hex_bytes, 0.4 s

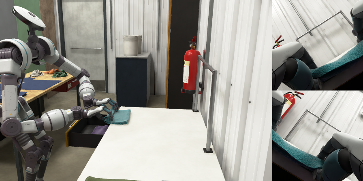R -193 684 1709, 77 64 -4, 64 -77 -3, 4, tips 21 48 151, 29 72 154, 6 73 154. L -171 682 1884, 74 65 -17, -63 76 15, 3, tips 20 -47 152, 26 -71 154, 6 -70 154. Base. Camera 1502, 0 26 97, 100 0 0

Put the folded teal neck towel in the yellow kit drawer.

8038677438768037F5FFF8008008007F77E87F780080080080979074A79E807801FFF7FC7F07F9800800800800800800800800800
